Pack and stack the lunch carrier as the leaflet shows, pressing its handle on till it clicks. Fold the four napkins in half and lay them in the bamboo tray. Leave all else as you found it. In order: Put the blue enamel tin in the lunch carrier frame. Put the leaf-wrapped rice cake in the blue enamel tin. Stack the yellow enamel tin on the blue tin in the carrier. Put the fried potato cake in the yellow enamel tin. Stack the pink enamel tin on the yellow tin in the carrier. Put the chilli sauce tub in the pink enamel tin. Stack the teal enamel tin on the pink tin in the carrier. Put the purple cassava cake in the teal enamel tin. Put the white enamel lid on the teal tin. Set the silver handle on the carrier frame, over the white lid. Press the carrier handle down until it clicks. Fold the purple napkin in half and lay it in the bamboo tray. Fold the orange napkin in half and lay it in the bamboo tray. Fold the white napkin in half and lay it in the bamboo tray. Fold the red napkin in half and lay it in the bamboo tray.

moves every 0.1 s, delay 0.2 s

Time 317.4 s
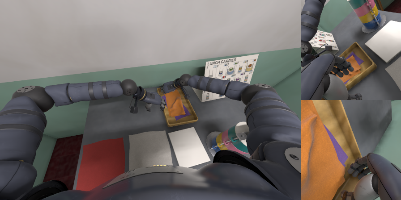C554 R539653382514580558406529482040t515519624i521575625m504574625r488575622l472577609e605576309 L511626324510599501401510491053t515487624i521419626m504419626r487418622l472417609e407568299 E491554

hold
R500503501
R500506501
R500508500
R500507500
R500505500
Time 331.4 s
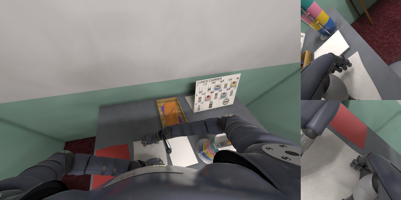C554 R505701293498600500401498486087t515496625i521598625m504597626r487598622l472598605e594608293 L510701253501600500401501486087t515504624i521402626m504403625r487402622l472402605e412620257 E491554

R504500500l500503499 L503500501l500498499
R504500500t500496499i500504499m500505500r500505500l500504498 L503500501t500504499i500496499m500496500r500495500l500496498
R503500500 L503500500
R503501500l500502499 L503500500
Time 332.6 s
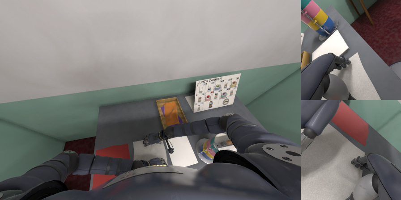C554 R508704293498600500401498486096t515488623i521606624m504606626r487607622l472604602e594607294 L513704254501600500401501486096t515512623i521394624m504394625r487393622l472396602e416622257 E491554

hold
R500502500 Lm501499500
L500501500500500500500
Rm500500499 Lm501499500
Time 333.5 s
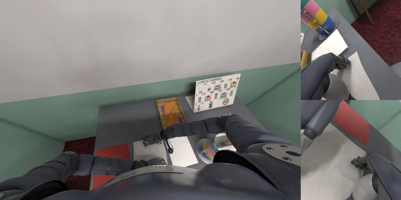C554 R508705294498600500401498486096t515487623i521606624m504606625r487606622l472603603e594607294 L513705254502600500401502486096t515512623i521395625m504394625r487395622l472397603e416622256 E491554

R497502499t500520504i500493502 L497501500t501482503i500507502
R496502499499500500500t500519503i500494501m500493500r500497500 L497502500t501484503i500505501m500505500
Rl500499501 L498502500
R497503499 L498502500
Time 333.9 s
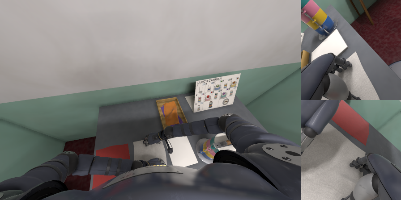C554 R507705294498600501401499487090t515494625i521596627m504601626r487598621l472599605e594608294 L512704254501600500401501486085t514503626i521405627m504401626r487403622l473404607e415622257 E491554

R497503498t501514502i500498500r500499500l500499501 L497503501t501487501i500503500m500501500r500501500
R497503498t501514501m500499500 L497503501l499500500
R497504499 L498503500m500501500
R497504499 L498502500i500503500m500502500r500502500
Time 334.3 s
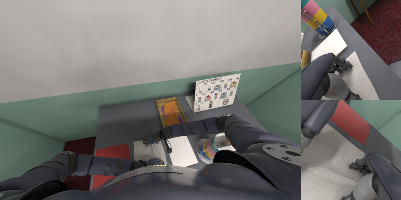C554 R506704294499600500401499487079t514499626i521591628m504597625r487596622l472598606e593608294 L511704254501600500401501486078t514499626i521407628m504404626r487404622l473404607e415622257 E491554

Rt501513501i500501499m500499500r500499500l500501500 L498502500t501489500i500504500l500499500
R497504499i500501499 L498502500r500502500
R496504498i500502499 L498503500t501489500i500503500m500502500r500502500l500501500
Ri500502499r500499500 L498502500r500502500
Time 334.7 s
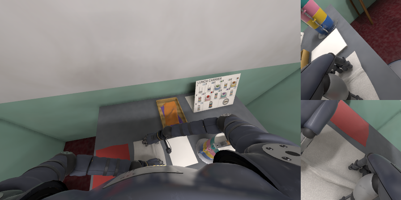C554 R505704294499600500401499486076t514501626i521588629m504596625r487596622l472595607e592608294 L510704254501600500401501486073t514496626i521409627m504406626r488406622l472406607e414621256 E491554

R497504499i500504498m500499500 L497502501t501489500i500503500m500502500r500502500l500502501
R497504499i500504498l500499500 L497503501m500502499r500502500
R497504499 Lt501490499i500502499
Rt501512500 Lt501490499i500502499m500502499r500502500l500502501
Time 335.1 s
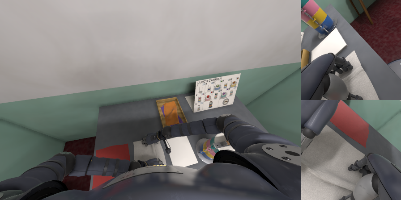C554 R504704293499600500401499487073t514502626i521585629m504595625r487595622l472596607e592609294 L509704253501600500401501486068t514493626i521412627m504408626r488408622l472407607e413621256 E491554

Rt501512500i500502499m500498500r500498500l500499501 Lt501490499i500503499m500503500r500503500l500503501
Rt501513500 Lt502487498i500505499m500505500r500505500l500505501
Rt501514500i500499500m500497500r500497500l500498501 L500502501t502486498i500506499m500506500r500506500l500505501
Rl500498501 Lt502486498i500506499m500506500r500507500l500506500
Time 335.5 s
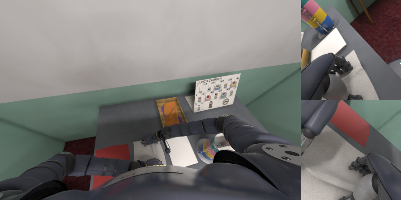C554 R504704293499600500401499486072t514503626i521587627m504594625r487594622l472595607e591609294 L509704253501600500401501486063t514491625i521415626m504411625r488410622l472409609e413621256 E491554

Rt501514500m500498500r500498500l500498501 Lt501490499i500506500m500508500r500510500l500509500
Rt501515500i500498500m500498500r500498500 Li500505500m500507500r500509500l500508500
Lt500496500m500505500r500507500l500507500
Rt501515499i500497499l500499500 Li500503500m500504500r500506500l500505500
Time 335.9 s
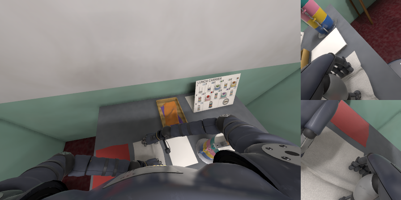C554 R504704293499600500401499487071t514504626i521587627m504591625r487591622l472593608e591609294 L509704254501600500401501486046t515481624i521422625m504419625r488419622l472418609e412621256 E491554

Rm500499500r500499500 Lt500499500l500504500
Rt501516499i500496499m500498500r500498500l500499500 Lr500504500l500503500
Rt501517499i500495500m500495500r500495500l500497501 Lm500501500l500503500
Rt501517499i500495500m500494500r500494500l500495501 Lm500501500r500502500
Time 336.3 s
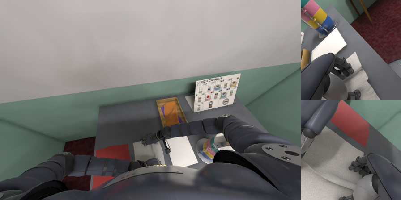C554 R504704293500600500401500487068t515505625i521585626m504590625r488590622l472591608e591609294 L509704253501600500401501486040t515480624i521426625m504425625r488428622l472426609e412621256 E491554

Rt501514499i500497500r500495500l500494501 Lt500499500
Rt501510499m500496499r500495500l500495500
Rt501508500m500497500r500495500l500496500 Ll500501500
R498502498t501506500i500500499l500497500 L499502500r500501500
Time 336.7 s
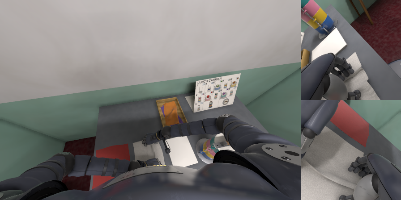C554 R504704293499600500401499487059t515509625i521581626m504586625r488584622l472585610e591609294 L509704253502600500401502486039t515480624i521426625m504426625r488430622l472428609e412621256 E491554

R499500499t501505500r500497500l500497500 L498501499500500499500
R499499499i500501500r500499500l500499500 L497501499t500500501r499500500
R500499499t501502500i500502500m500501500r500502500l500502500 Lt500505501i500496501m500496501r500494500l500495501
Rr500504500l500504500 L500501500i500495500r500491500l500491500
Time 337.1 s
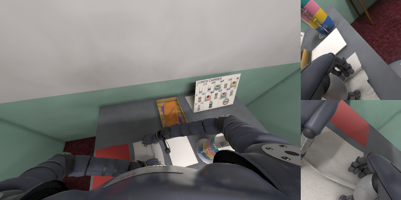C554 R504704293499600500401499486057t514510624i521581625m505583625r488579622l472581610e591609294 L509704253502600500401502486038t515480624i521426625m504426625r488431622l472429609e412621255 E491554

R502500500t500498500r500505500l500505500 L501502500t500513500i500490500m500490500r500485500l501485500
R502500501t500501500i500499500m499500500r500499500l500498500 L501502500t501507500i500498500m500497500r500494500l501493499
R502500501t500507500i500496500m500498500r500495500l500495500 L500502500t501511500i500496500m500495500r500494500l500495499
Rt500503500m500495500r500497500l500497500 L500502501t501507500i501500500m500499500r500499500l500500499
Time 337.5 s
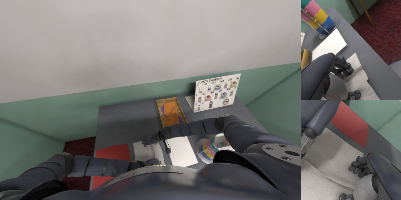C554 R504704293498600500401498487056t515512624i521583625m504584625r488582622l472584610e592609294 L509704253503600500401503486046t515481624i521420626m504421626r487422622l472419610e412621255 E491554

R501500500t500503500i500498500m500499500r500497500l500498500 Lt501508500m500499500
R502500500t499500500m500499500r500499500l500501500 L500502500t500505500i500502500m500502500r500502500l500502500
R502500500t500501500i500499500r500496500l500496500 L500502500t500504500
R502500500t500506499i500497500m500497500 L500502500500500499500t500501500i499500500m500501500r500504500l500503500
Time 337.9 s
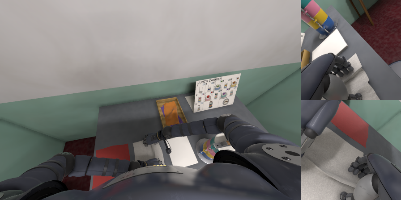C554 R505704293498600500401498486049t515516624i521579625m504580625r488578622l472580610e592608294 L510704253503600500401503486055t515487624i521418626m504417626r487417622l472416609e413621255 E491554

R502500501t500504500i500495500m500495500r500497500 L500501500t500494500i500502500m500501500r500505500l500505500
Rt500504500i500495500m500495500r500496500l500497500 L501502500t501488499i500505499m500502499
R501500500500500501500t500503500i500495500m500495500l500497500 L502502501t501482498i500508499m500504499
R502500500t500504500i500496500m500495500r500495500l500496500 Lt501484498i500505499r500502499l500501500
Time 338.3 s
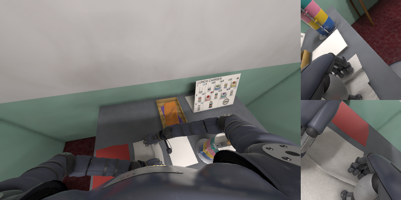C554 R506704293498600500401498487043t515520624i521576625m504578625r488575622l472577610e593608294 L510704253503600500401503486055t515489624i521419626m504419626r487421622l472419609e413621255 E491554

R503500500i500496500m500495500l500496500 L503501501t501483498i500506500m500505500r500504499l500503500
R502500500t500503500i500496500m500495500 Lt501487498i500506499m500506499r500505500l500505500
Rt500503500i500498500m500499500 L502500500t500493499m500505500r500505500l500505500
R500500500t500499500m500499500 Lt500499500i500503500m500504500r500505500l500505500
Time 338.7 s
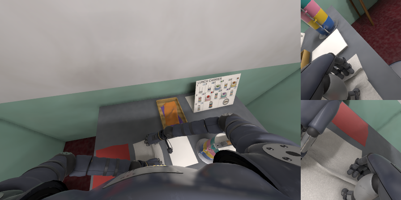C554 R507704293497600500401497487033t515523624i521571625m504572625r488569622l472572610e594607294 L511704254503600500401503486034t516474623i521427625m504423625r487425621l472423609e414621255 E491554

Rt500503500i500498500m500499500r500495500l500495500 Lt499504502i500500501r500505500l500505500
Rt499500500i500500501m500499500r500498500l500498500 L500501500t499505502
Rt500505499i500498500m500499500r500496500l501496500 Lm500502500r500503500l500503500
Rt500499500i500501500r500503500l501503500 Lr500503500l500502500
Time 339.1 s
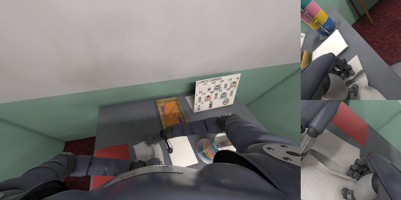C554 R507704293497600500401497487029t515525624i521568625m504569625r488568622l472570610e594607294 L511704254503600500401503486024t516469622i521432625m504428625r487431621l472429609e414621255 E491554

Ll500502500
Ri500501500 Lt500502500
hold
Lt500503500
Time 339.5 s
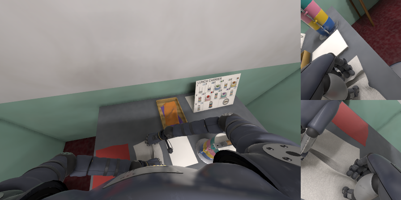C554 R507704293497600500401497487027t515526624i521568625m504568625r488567622l473570610e594607294 L511704254504600500401504486026t515471623i521431625m504429625r487434622l472432609e414622255 E491554

Lt500502501
Lt500502501
Rt500502500i500498500m500499500r500498500l500499500
Rt500504500l500498500 L498501500500500499500t500503501i500499501m500500501r500499500l500499500
R499501500t500501500i500499500r500499500l500499500 L496500499500500498500t500504501r500497500l500496500
Rt500502500i500499500r500495500l500494500 L496500499500500498500t500512500i500492500m500493500r500488500l500488500
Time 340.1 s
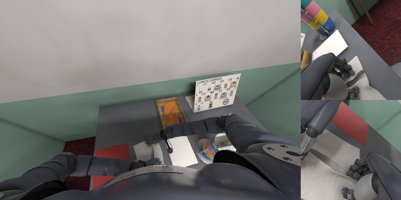C554 R507704293497600500401497487027t515526624i521567625m504568625r488568622l473570610e594607294 L511704254504600500401504486027t515472624i521431625m504430625r487435622l472433609e414622255 E491554

Rt500508498i500495499m500497499r500494500 L496501500t500504500i500498500m500499500r500495500l501495500
Rt501515496i500492498m500496499 L497501500t500511500i500493500m500493500r500491500l501491500
R500500500500500501500t501515496i500491498m500495499l500498499 L497501500t500507501i500499500m500499500r500498500l500498500
Rt501510497m500496499r500499500l500498499 L497501500t499516501i500492500m500492500r500492500l500492500
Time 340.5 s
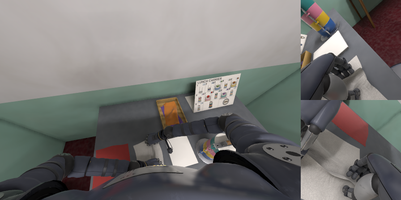C554 R507704293497600500401497487018t515532623i521564625m504566625r488562622l473565610e593607294 L510704253506600500401506486035t516477624i521426626m504426625r487427622l472425609e412621255 E491554

Rt499493503i500501501m500498501r500498500l500497500 L497501500500500501500t499510501i500500499m500501500r500499500l500499500
R499500500t499492504i500501502m500498501 L497501500t500518500i500493500m500494500r500493500l501495500
Rt499495503i500500501m500497501r500497500l500497500 L497502500t500511499i500499500m500499500r500499500l500499500
Rt500501501i500497500m500496500r500497500 L496502499t500516498i500493500m500493500r500493500l500496500
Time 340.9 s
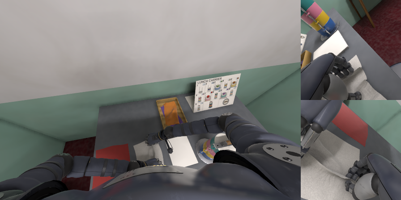C554 R507704293496600500401496487006t516539622i521559624m504562625r488560622l472562609e593607295 L509704253505600500401505486048t515485625i521422625m504422625r487421622l473419610e411621254 E491554

R499500500t500500501i500499500m499500500r500496500l500497500 L496501499t500511499i500498500m500497500r500497500l500497500
Rt501507498i500497499m500499499r500496500l500496500 L497501499t500513499i500495500m500494500r500494500l500494500
R499500499t501514495i500493498m500497499r500496500l500496500 L497501500t501509499i500495500m500495500r500495500l501497500
Rt501517493i499491497m500496498 L497501500l501498500
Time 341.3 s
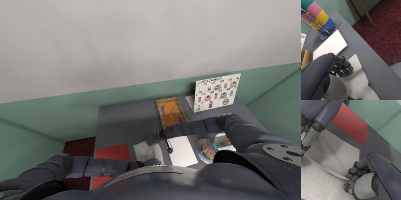C554 R506704293497600500401497487007t515536625i521557625m504559625r488556622l472559609e593607295 L508704253505600500401505486068t515499624i521416626m504416625r487415622l473414610e411621254 E491554

R499500500t501512495 Lt501504500l500497499
L499500499t500500501m500499500
Ri500493498m500498500 L499500500t500498501l499498499
Lt500496500
